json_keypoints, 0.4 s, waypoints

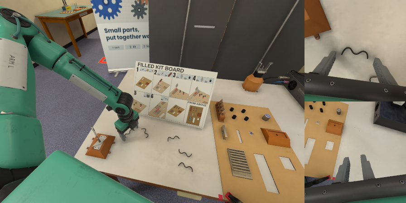R 494 -548 1094, 63 7 -77, 48 -81 33, 24. L 424 295 802, 1 0 -100, 97 -23 1, 83. Base. Camera 128 33 1386, 65 30 -70, 42 -91 0
{"right": {"points": [418.1, -555.8, 1186.1, 483.3, -529.8, 1086.3, 504.8, -565.8, 1100.8]}, "left": {"points": [422.3, 295.4, 922.2, 474.1, 283.2, 803.0, 373.8, 306.5, 801.5]}, "base": [0.0, 0.0, 0.000]}

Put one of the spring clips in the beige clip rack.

{"right": {"points": [417.9, -554.9, 1186.6, 483.1, -529.0, 1086.8, 504.6, -565.0, 1101.3]}, "left": {"points": [421.0, 296.2, 911.6, 472.9, 283.9, 792.4, 372.6, 307.3, 790.8]}}
